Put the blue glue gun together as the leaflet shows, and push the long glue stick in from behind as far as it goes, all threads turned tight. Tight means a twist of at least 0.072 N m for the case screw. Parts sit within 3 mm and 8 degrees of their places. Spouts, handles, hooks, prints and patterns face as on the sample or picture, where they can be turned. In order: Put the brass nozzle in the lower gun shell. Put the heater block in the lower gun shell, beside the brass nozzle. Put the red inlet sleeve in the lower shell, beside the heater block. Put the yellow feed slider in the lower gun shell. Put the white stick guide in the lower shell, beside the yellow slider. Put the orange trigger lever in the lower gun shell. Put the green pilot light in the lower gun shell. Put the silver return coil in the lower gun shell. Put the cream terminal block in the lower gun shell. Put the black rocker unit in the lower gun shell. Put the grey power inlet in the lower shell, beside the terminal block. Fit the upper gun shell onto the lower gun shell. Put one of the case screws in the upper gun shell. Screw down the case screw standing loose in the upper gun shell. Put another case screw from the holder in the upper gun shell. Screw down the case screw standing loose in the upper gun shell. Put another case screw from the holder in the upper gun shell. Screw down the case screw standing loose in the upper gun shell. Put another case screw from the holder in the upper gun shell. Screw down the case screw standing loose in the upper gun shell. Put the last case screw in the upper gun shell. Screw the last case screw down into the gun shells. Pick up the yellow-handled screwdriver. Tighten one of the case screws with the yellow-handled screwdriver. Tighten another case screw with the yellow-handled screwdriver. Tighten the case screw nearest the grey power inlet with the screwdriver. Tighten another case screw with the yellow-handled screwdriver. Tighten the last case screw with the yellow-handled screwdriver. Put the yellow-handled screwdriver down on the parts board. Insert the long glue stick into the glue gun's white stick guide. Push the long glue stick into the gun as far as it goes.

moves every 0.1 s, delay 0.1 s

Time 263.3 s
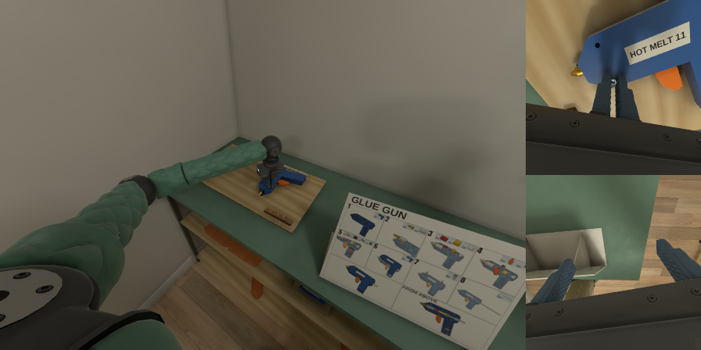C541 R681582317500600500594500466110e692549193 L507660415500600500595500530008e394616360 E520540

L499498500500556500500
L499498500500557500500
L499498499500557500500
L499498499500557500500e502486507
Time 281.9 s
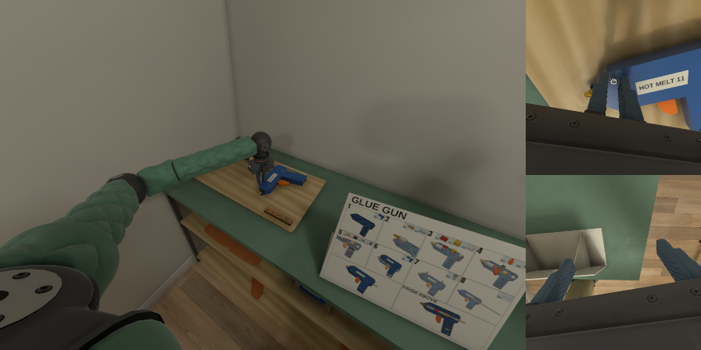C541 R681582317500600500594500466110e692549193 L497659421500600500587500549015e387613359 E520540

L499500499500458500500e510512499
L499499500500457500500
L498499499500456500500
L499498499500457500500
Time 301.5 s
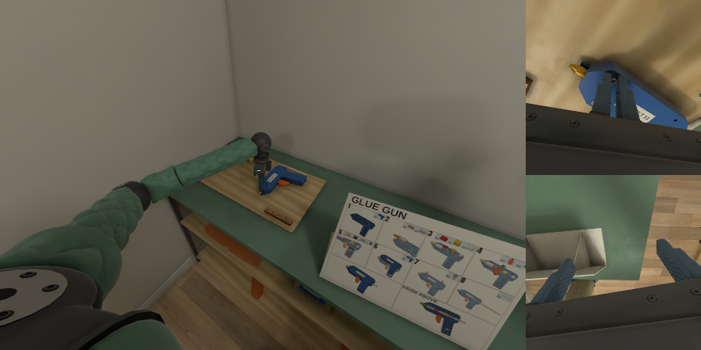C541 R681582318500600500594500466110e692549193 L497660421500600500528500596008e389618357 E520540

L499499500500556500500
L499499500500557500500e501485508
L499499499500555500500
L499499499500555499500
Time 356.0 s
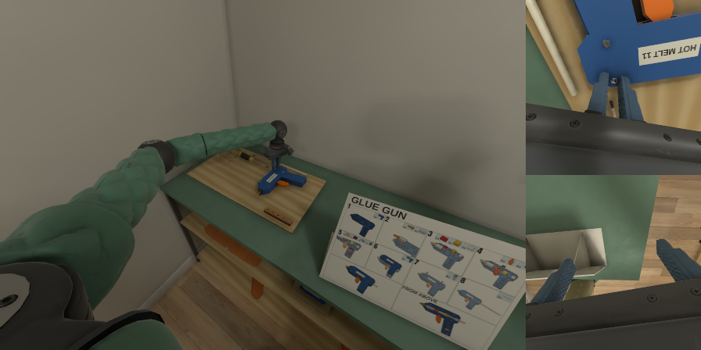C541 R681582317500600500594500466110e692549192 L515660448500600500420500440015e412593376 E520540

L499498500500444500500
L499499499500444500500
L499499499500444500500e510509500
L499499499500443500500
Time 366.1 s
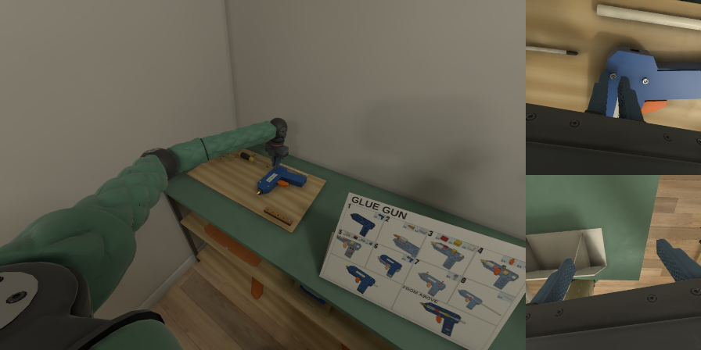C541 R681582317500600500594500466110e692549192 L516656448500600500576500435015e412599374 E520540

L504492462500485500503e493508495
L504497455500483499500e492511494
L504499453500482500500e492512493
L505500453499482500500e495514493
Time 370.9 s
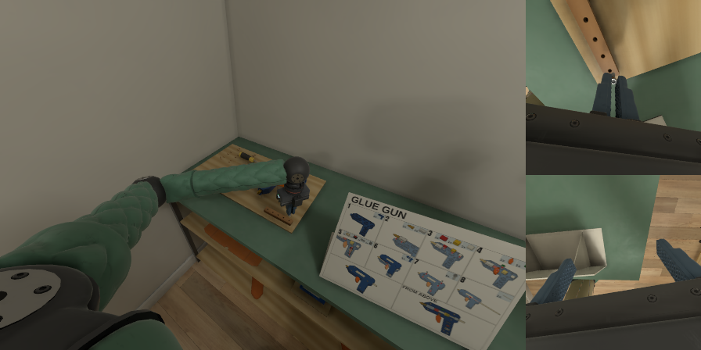C540 R681582318500600500594500466110e692549193 L527654372500600500594499534007e402618363 E520540

L516499550499494500500e525494511
L516499552500494500500e527492512
L516498552501494500500e529493511
L515498550501494500500e530494510
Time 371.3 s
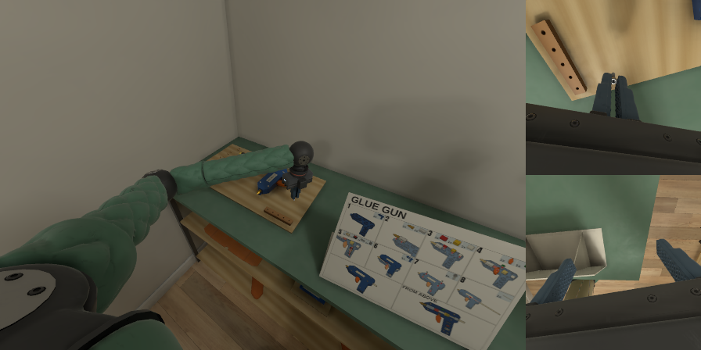C541 R681582318500600500594500466110e692549193 L534652392500600499591500541007e411615367 E520540

L515498550501495499500e532493510
L515499550501495499500e533492510
L514499547501495500500
L512500539501495500500
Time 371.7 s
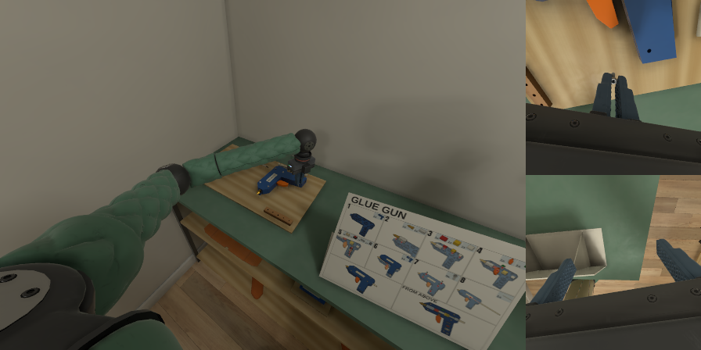C541 R681582317500600500594500466110e692549193 L540652414500600499587500549007e422611372 E520540

L507502524
L502506508
L499505501
hold
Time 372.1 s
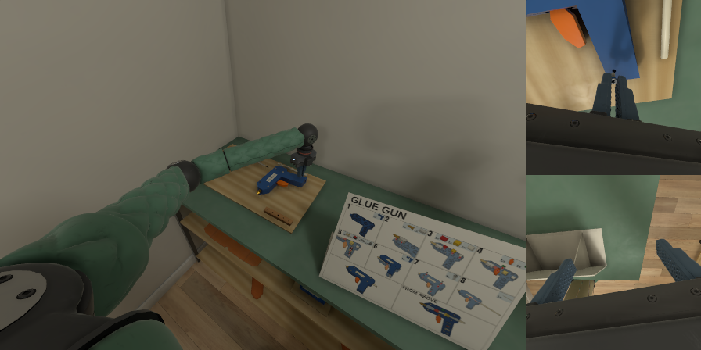C541 R680582317500600500594500466110e691549193 L544654425500600500585500553007e429610373 E520540

hold
hold
hold
L499501499
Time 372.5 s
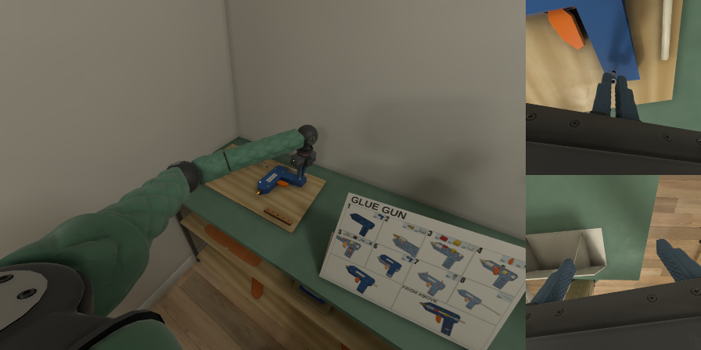C541 R681582317500600500594500466110e692549193 L544654425500600500585500553007e429611373 E520540

L499503499
L499505500
L499505500
L499504499
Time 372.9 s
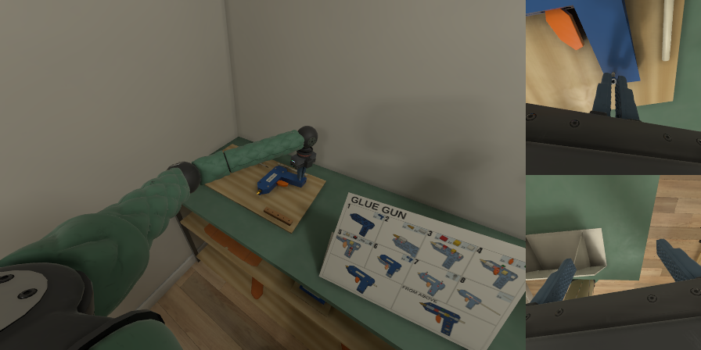C541 R680582317500600500594500466110e692549193 L544656426500600500585500553007e429611373 E520540

L499504499
L499504499
L499504499
hold
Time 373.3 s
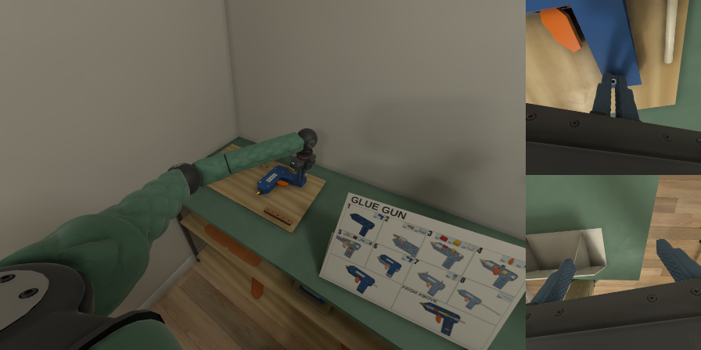C541 R681582317500600500594500466110e692549193 L544658425500600500585500553007e429612372 E520540

hold
hold
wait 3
L498497500
hold
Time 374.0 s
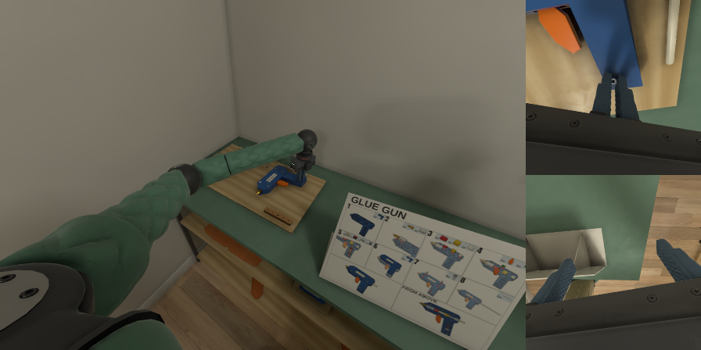C541 R681582317500600500594500466110e692549193 L544659425500600500585500553007e429613372 E520540

hold
L499498499
L499498499500500500507
hold
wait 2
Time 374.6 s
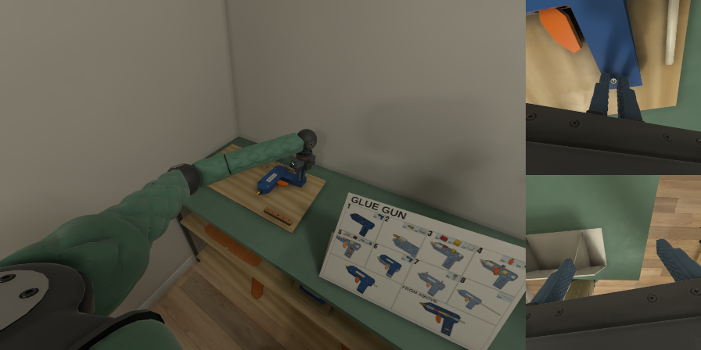C541 R681582317500600500594500466110e692549193 L544659425500600500585500553014e429613372 E520540

L499499499500495500500
L499499499500477500500e509506498
L499499499500458500500
L499499500500450500500e512514494
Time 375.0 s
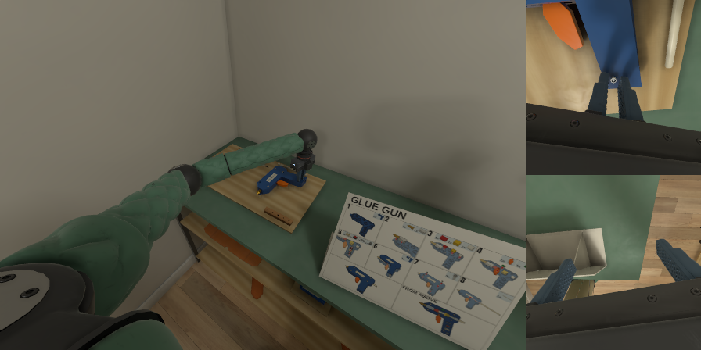C541 R681582317500600500594500466110e692549193 L544659425500600500577500564014e429614371 E520540

L499500499500449500500
L498499500500448500500
L499499499500453500500e512515493
L499498499500471500500
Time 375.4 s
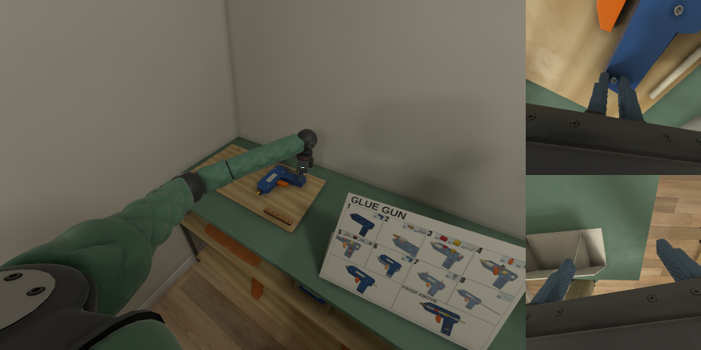C541 R681582317500600500594500466110e692549193 L544659426500600500513500599014e432621368 E520540

hold
L498499500501499500500
hold
hold
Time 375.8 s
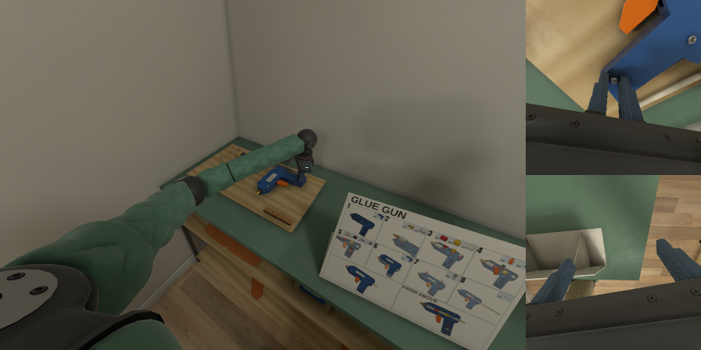C541 R680582317500600500594500466110e692549193 L544659425500600500487500599014e433622367 E520540

L499498499500523500492
L499498499500546500500
L499498500500555500500e500481510
L499498499500556500500
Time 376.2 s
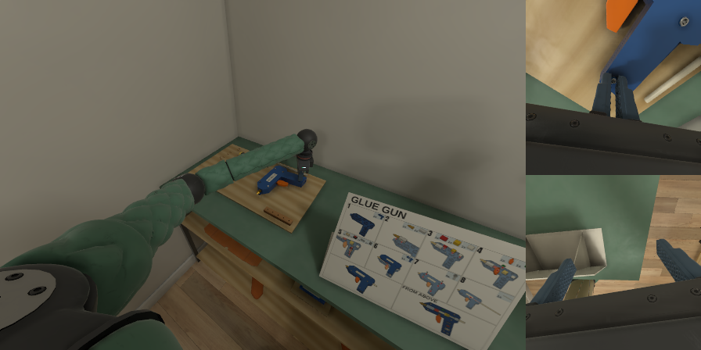C541 R680582317500600500594500466110e692549193 L544659426500600501519500598008e432620369 E520540

L499499499500556499500
L499499499499555500497e501484507
L499499499499555500500
L499499500500556500500
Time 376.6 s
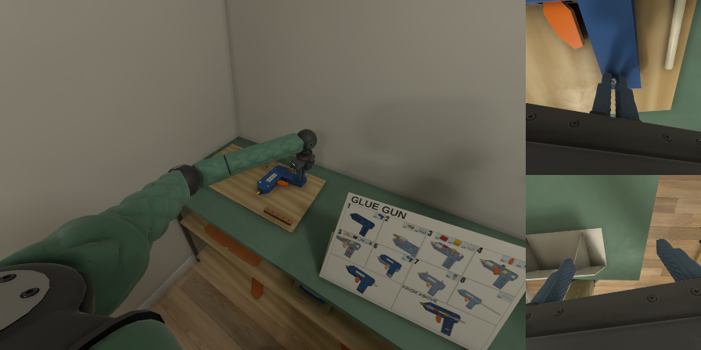C541 R681582317500600500594500466110e692549193 L544659425500600500585500552007e429612372 E520540

L499499500500556500500e504485507
L498499500500556500500
L498499500500556500500
L498499499500556500500
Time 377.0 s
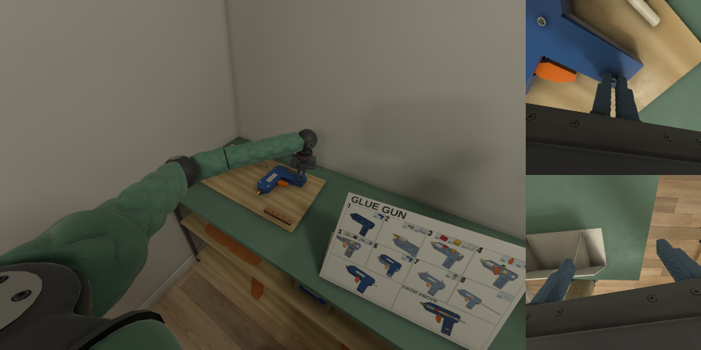C541 R681582317500600500594500466110e692549193 L544659426500600500596500473007e428605375 E520540

L499499499500556500500e506487505
L499499499500556500500
L499499499500556500500
L499499499500557500500
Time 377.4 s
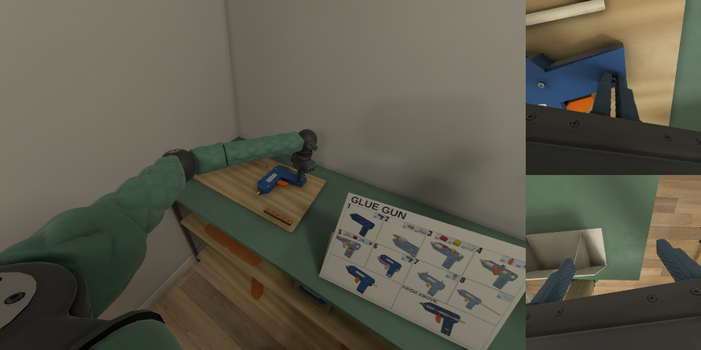C541 R681582317500600500594500466110e692549193 L544659426500600500545500411007e427600377 E520540

L499499499500557500500e507488505
L499499499500557500500
L499499500500555500500
L499499500500555500500
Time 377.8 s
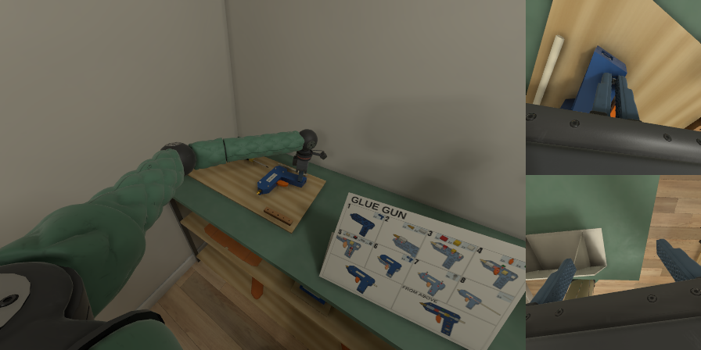C541 R681582317500600500594500466110e692549193 L544659425499600500464500407007e427595378 E520540

L498499499500556500500e506491503
L498499499500557499500
L499499500500555499500
L499499500500555500500e508493503
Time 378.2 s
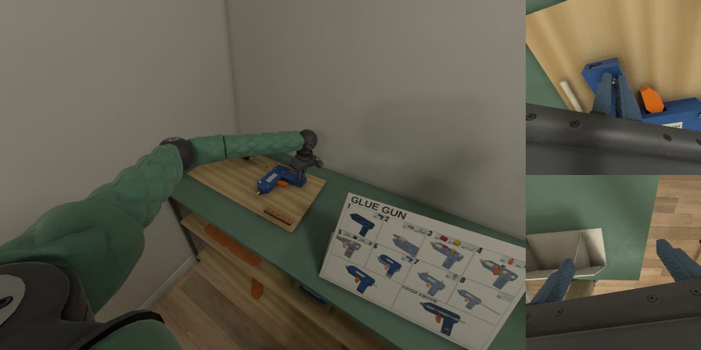C541 R681582317500600500594500466110e692549193 L544659425500600500407500464007e426591380 E520540

L499499500500557500500
L499499500500555500500
L498499499500556500500e507494502
L498499499500548500507
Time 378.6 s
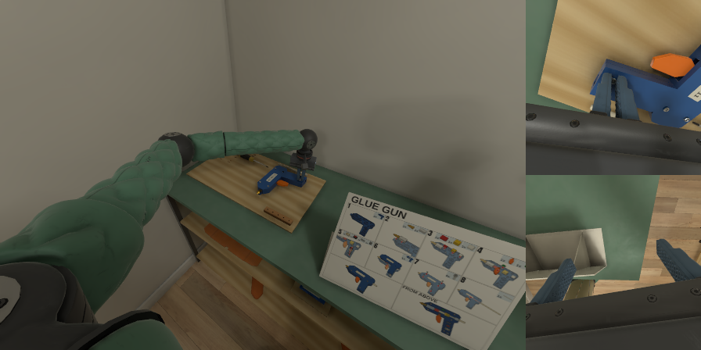C541 R681582317500600500594500466110e692549193 L544659426500600500410500544007e427587381 E520540

L499499499500510500500
L499499499500469499500
L499499499501447499500e507509499
L499498500501443500500
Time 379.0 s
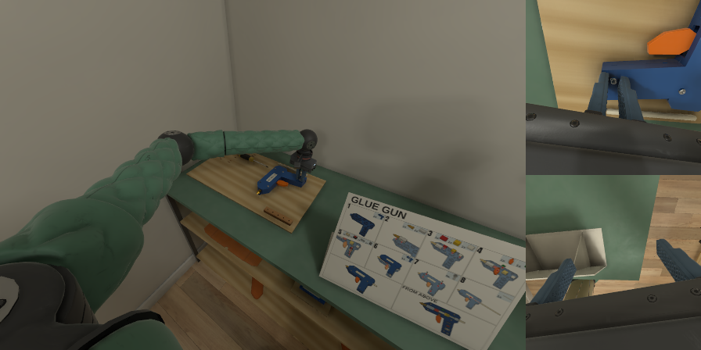C541 R681582317500600500594500466110e692549193 L544659425500600500419500559014e426587381 E520540

L499498500500444500500
L499499499499443500500e508510498
L499498499500443500500
L499497499500443500500
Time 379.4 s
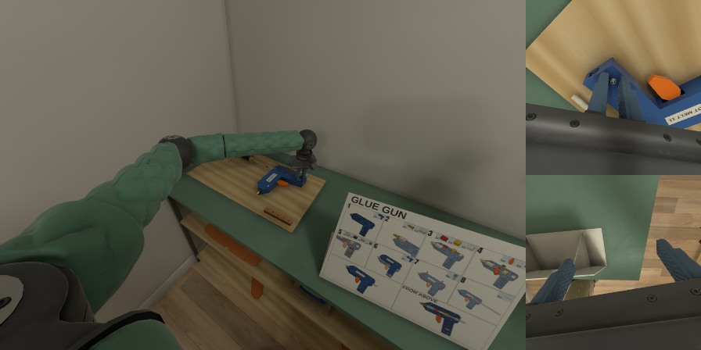C541 R681582317500600500594500466110e692549193 L544659425500600500402500479014e426590380 E520540

L498499499500445500500
L498499500500444500500
L499498500500444500500e509510498
L499499499500444500500
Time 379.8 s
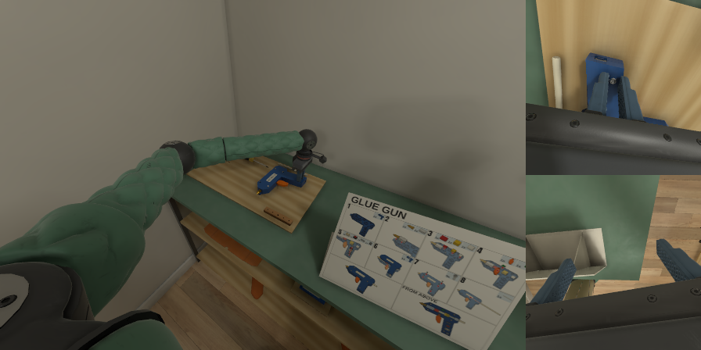C541 R681582317500600500594500466110e692549193 L544659426500600500450500413014e426595378 E520540

L499498499500444500500
L499499499500443500500e509513497
L499499499500443500500
L499499499500443500500
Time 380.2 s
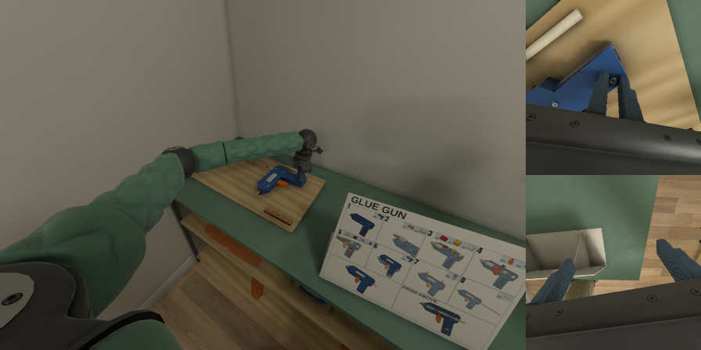C541 R681582317500600500594500466110e692549193 L544659425500600500530500405014e427599377 E520540

L499499499500443500500e510514496
L499499500500443500500
L499498499500444500500
L499499499500443500500e510515495
